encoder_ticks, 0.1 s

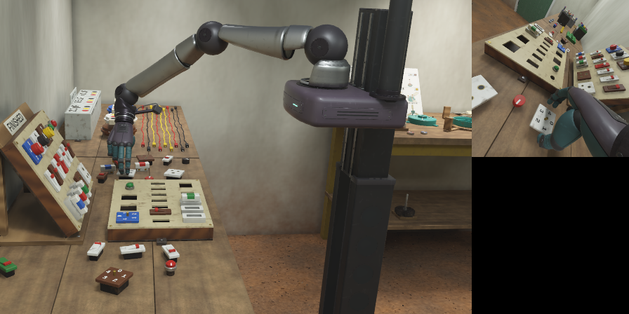R joints 37 91 13 35 20 74 -128, 592 -229 48, 0 1 -100, 11 99 1, 63, tips 15 8 124, 24 87 126, 7 87 125, -10 40 66, -21 39 60. Torso joints 849. Base. Camera 549 1355 559, -18 -94 -28, -98 17 6
2470,3085,2199,2447,2272,2889,595,63,15,8,124,24,87,126,7,87,125,-10,40,66,-21,39,60,849,0,0,2048

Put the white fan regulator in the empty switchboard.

2466,3109,2197,2423,2269,2888,596,55,15,13,124,24,83,126,7,82,125,-10,40,66,-21,40,60,849,0,0,2048
